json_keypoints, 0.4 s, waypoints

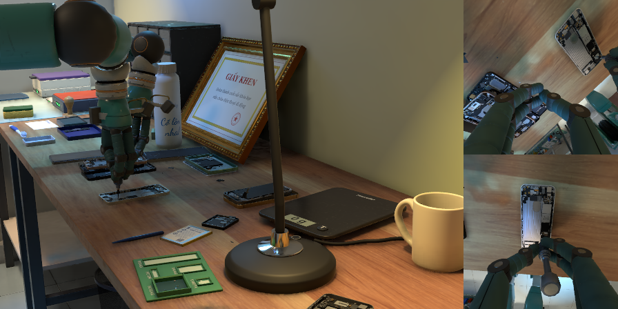R 498 -83 58, 0 0 -100, 16 -99 0, 3, tips 0 -9 145, 12 9 146, -12 13 145. L 562 49 56, -29 -12 -95, -70 -65 29, 0, tips 0 6 145, 12 -4 146, -12 -3 146. Base. Camera 172 -1256 391, 43 87 -25, 90 -45 -2
{"right": {"points": [498.3, -82.9, 177.7, 496.5, -71.8, 57.7, 500.1, -94.5, 57.7], "thumb": [0.0, -9.3, 145.0], "index": [11.5, 8.6, 145.7], "middle": [-11.5, 12.9, 145.4]}, "left": {"points": [596.3, 62.5, 170.3, 555.0, 42.1, 59.0, 569.0, 55.2, 53.2], "thumb": [0.0, 5.7, 145.1], "index": [11.5, -3.9, 146.2], "middle": [-11.5, -3.2, 146.3]}, "base": [0.0, 0.0, 0.000]}

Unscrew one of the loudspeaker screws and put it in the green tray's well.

{"right": {"points": [498.0, -83.4, 180.8, 496.3, -73.8, 60.8, 499.4, -93.6, 60.9], "thumb": [0.0, 4.7, 138.0], "index": [11.5, 3.6, 143.7], "middle": [-11.5, -4.1, 137.4]}, "left": {"points": [596.5, 62.5, 170.2, 555.2, 42.1, 58.9, 569.1, 55.1, 53.2], "thumb": [0.0, 3.9, 144.4], "index": [11.5, -2.4, 145.4], "middle": [-11.5, -1.6, 145.9]}, "base": [0.2, 0.0, 0.000]}
